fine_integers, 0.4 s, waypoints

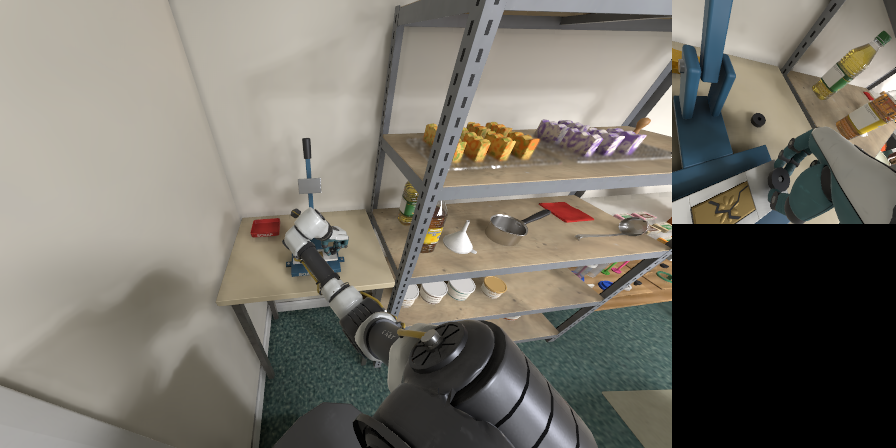R 493 -469 60, 0 1 -100, 5 -100 -1, 23, tips 16 26 124, 24 64 125, 6 64 125, -10 40 65, -21 40 58. Base. Head -44 38. Camera 61 -65 658, 56 -54 -63, -69 -72 1
49327,-46854,5997,-31336,-773,66,2282,1557,2623,12401,2375,6431,12544,626,6379,12486,-1004,4037,6492,-2127,3956,5837,0,0,0,-7636,6625

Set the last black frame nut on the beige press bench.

49388,-46808,6006,-27786,-14440,59,693,1605,3914,12097,2282,5538,12341,638,5667,12276,-1000,4031,6078,-2101,3961,5435,16,1,2,-7633,6625
